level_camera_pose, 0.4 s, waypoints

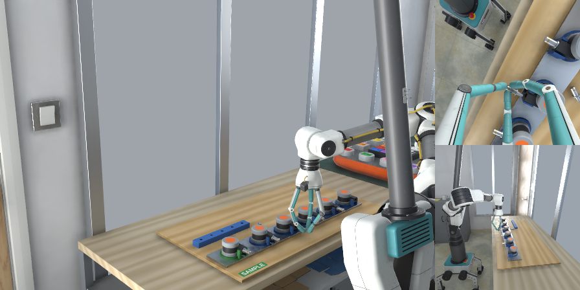R 291 693 1442, 2 100 -3, -63 3 78, 7, tips 0 -8 198, 9 6 199, -9 6 199. Base. Camera 742, 0 28 96, 100 -1 0
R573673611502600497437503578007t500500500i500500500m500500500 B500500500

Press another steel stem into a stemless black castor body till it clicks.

R572674611501600499434502575000t500507498i483494494m518493493
